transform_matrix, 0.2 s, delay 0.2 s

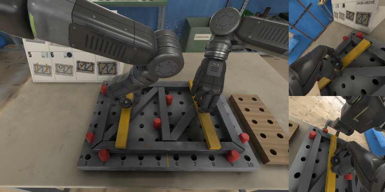R 417 -194 104, 0 1 -100, -94 33 0, 39, tips 15 20 125, 24 73 125, 6 74 126, -10 40 66, -21 39 60. L 421 57 104, 1 0 -100, -24 -97 0, 39, tips 15 -20 124, 24 -74 125, 6 -74 125, -10 -40 66, -22 -39 59. Base. Head 0 41. Camera 140 -2 443, 67 0 -74, 0 -100 0
right matrix: -0.331 -0.944 -0.001 0.417 -0.943 0.331 0.012 -0.194 -0.011 0.005 -1.000 0.104; gripper: 0.039; thumb: 0.015 0.020 0.125; index: 0.024 0.073 0.125; middle: 0.006 0.074 0.126; ring: -0.010 0.040 0.066; little: -0.021 0.039 0.060
left matrix: 0.970 -0.244 0.007 0.421 -0.244 -0.970 -0.003 0.057 0.007 0.001 -1.000 0.104; gripper: 0.039; thumb: 0.015 -0.020 0.124; index: 0.024 -0.074 0.125; middle: 0.006 -0.074 0.125; ring: -0.010 -0.040 0.066; little: -0.022 -0.039 0.059
base: 0.000 0.000 0.000
head: 0.000 0.709

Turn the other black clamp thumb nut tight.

right matrix: 0.012 -1.000 -0.003 0.418 -1.000 -0.012 0.005 -0.194 -0.005 0.003 -1.000 0.104; gripper: 0.016; thumb: 0.016 0.034 0.122; index: 0.023 0.065 0.124; middle: 0.006 0.066 0.123; ring: -0.010 0.040 0.064; little: -0.021 0.039 0.058
left matrix: 0.995 0.100 0.002 0.421 0.100 -0.995 0.001 0.057 0.003 -0.001 -1.000 0.103; gripper: 0.027; thumb: 0.015 -0.030 0.123; index: 0.023 -0.066 0.125; middle: 0.006 -0.070 0.125; little: -0.021 -0.039 0.059
head: 0.002 0.709
